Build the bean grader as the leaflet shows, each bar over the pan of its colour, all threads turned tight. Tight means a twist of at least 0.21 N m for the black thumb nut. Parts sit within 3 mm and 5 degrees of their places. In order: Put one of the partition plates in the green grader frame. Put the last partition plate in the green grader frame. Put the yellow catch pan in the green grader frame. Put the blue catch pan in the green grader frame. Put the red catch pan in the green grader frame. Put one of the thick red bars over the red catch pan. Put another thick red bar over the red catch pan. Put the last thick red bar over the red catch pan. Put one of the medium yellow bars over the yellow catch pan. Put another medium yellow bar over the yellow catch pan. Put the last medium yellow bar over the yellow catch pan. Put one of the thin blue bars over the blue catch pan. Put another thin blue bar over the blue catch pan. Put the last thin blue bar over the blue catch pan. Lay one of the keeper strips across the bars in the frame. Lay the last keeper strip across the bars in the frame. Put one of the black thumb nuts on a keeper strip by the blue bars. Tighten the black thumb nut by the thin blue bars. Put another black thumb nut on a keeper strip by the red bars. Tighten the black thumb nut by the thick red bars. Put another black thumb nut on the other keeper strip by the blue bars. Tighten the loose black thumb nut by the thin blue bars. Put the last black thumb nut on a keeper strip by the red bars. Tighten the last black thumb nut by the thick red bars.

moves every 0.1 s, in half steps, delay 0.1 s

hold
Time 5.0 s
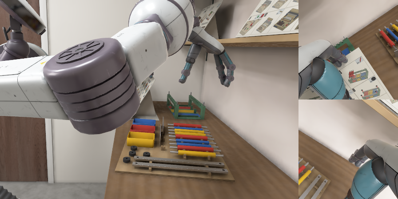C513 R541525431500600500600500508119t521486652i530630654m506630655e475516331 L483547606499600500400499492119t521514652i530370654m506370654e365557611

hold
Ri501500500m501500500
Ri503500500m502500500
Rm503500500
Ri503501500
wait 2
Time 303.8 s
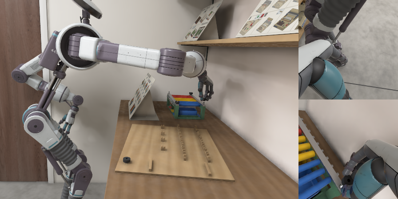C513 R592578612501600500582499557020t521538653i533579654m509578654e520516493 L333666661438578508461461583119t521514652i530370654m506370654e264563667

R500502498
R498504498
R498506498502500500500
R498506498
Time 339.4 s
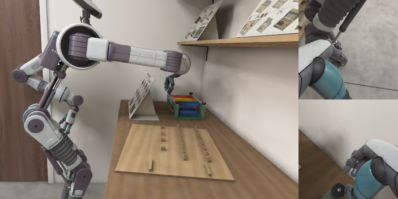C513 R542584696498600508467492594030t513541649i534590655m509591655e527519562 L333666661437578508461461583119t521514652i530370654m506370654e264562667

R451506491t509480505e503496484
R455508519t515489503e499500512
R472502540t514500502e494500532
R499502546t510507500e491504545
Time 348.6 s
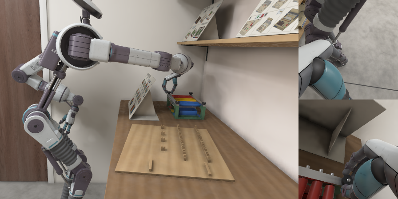C513 R541585689499600502402498517020t522538653i533579654m508578653e516521594 L333666661438578508461460583119t521514652i530370654m506370654e264563667

Rm500495498
Rt500513496i499493498m500496498
R500498500500514498500t500511497m500497499
R500498500500538498500t500510497i499494498e527500442
R500498498500556500500
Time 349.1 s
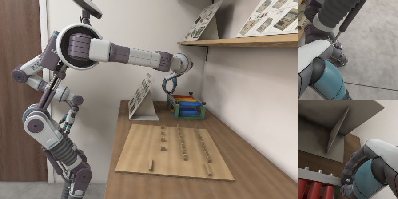C513 R541585689500600501403500524020t522537653i534579655m509578654e517521592 L333666661438578508461461583119t521514652i530370654m506370654e264563667

R500498498502562500500t501511497
R500500500502564500500t503513497m500494498e531500410
R500498500502564500500t504515496i499494498m500493497
R500498500504564502500t505516496i499493498m500493497
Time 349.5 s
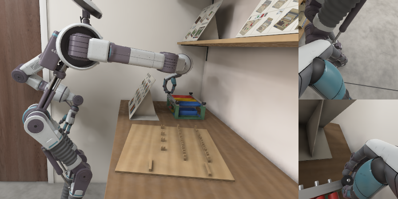C513 R541585689501600500423501564020t518538653i534578654m509578654e523521576 L333666661438578508461461583119t521514652i530370654m506370654e264562667

R500498500504564502500t505515496e519486423
R500498500504564500500
R498498500502562500500
R498498500502562500500t508513497e511454453
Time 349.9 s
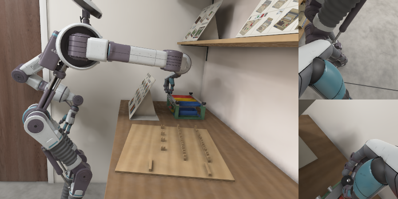C513 R541585689500600500459500591018t517539652i535577654m509578654e527518561 L333666661438578508461461583119t521514652i530370654m506370654e264562667

R500498502502564500500
R502498502502564500500
R502498502502562500500t510513497i498496499
R498500500500560500500t511513497m500495498e500464492
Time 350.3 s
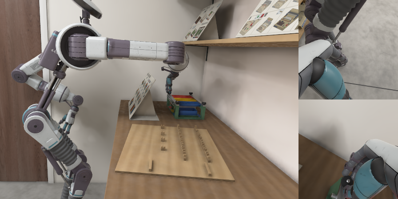C513 R541585689500600500502500600018t516538653i534577654m509577654e529508554 L333666661438578508461461583119t521514652i530370654m506370654e264563667

R494500500500558500500e502510492
R492500500500560498500t512512497i498494498m500498499e500528500
R494502502500564498500t513511497e499516512
R496500504500566498500
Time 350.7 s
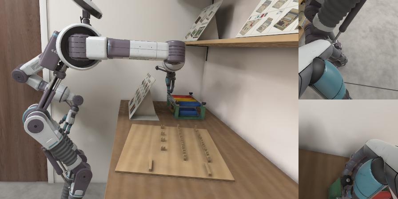C513 R540585689499600500543500590019t520539653i534579654m509578654e529506552 L333666661438578508461460583119t521514652i530370654m506370654e264563667

R498502502498564498500t507512497i498493498m500495498
R500500502498564498500t507516496i498493498m499493498e494500542
R502502500498566498500t505517495i498492498m499491497
R502502498498566498500t501515496e489500557
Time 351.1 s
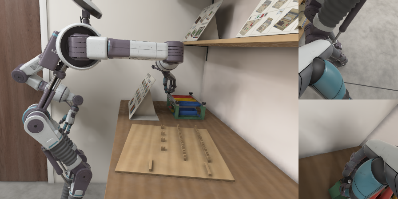C513 R540585689499600501578500562018t526539653i533576654m509579654e528507558 L333666661438578508461461583119t521514652i530370654m506370654e264563667

R502502498498564498500t501516495i499494498m500489496
R502502498498564500500i499495498
R502502498498564500500t504516495m500489496e484506565
R502502498496558498500t506515496i499496499
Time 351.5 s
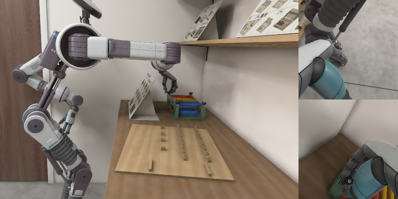C513 R540585690498600501598501521018t520539653i534575653m509580655e526508568 L333666661438578508461461583119t521514652i530370654m506370654e264562667

R500500498496534498500
hold
R502502494498504500500
Rt502513496m499488496
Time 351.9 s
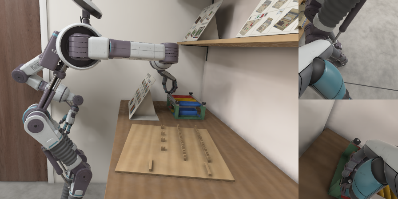C513 R540585690499600500600501501017t525540653i534574653m509581655e524509577 L333666661438578508461461583119t521514652i530370654m506370654e264563667

hold
Rt501508498i499498500m499492498
Rt500502500i500499500m500498500
Rt500499500i500501500m500501500
hold
Rt500499500i499502500m500501500
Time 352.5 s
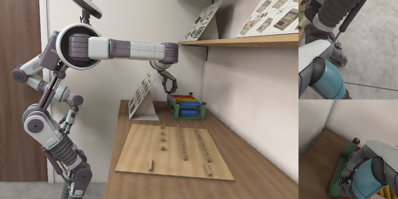C513 R540585690499600500600501500019t525539653i534575654m509581655e524509577 L333666661438578508461461583119t521514652i530370654m506370654e264563667

Rm500501500
Rt499497500i499503500m500504500
Rt497493500i500507500m500506500
Rt495492500i500509500m500503500
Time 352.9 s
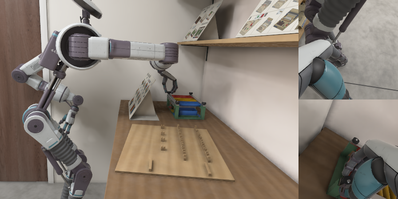C513 R540585689499600500600501500025t526536653i534579654m509584655e524509576 L333666661438578508461461583119t521514652i530370654m506370654e264563667

Rt495492499m500501499
Rt498497500i500503500
Rt499500500
R500500502500492500500i500499500
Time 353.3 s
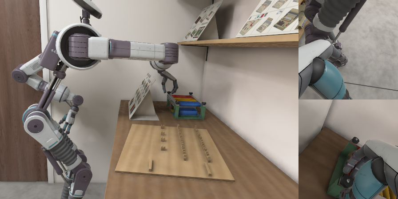C513 R540585689499600499600501500038t521528653i534587654m509586654e524509576 L333666661438578508461461583119t521514652i530370654m506370654e264563667

R500500500500470500500
R500500498500448500500t500501500e515488449
R502498496502438500500
R500498496502436502500
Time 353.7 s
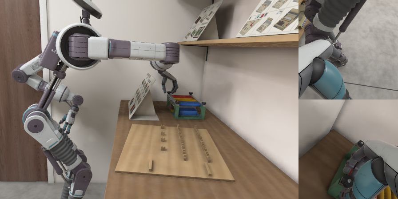C513 R540585689500600499598501519036t521529653i534586654m509586654e525508572 L333666661438578508461461583119t521514652i530370654m506370654e264563667

R500500498502436502500e513494441
R502500500502436502500
R502498498502438502500
R502500498502438502500e507500455
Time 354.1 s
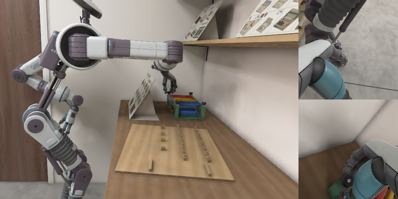C513 R540585689500600499579501561036t521530653i534586654m509586654e528506560 L333666661438578508461461583119t521514652i530370654m506370654e264562667

R502498498502436500500
R504498498502436502500
R502498500502438502500
R502500500502438502500
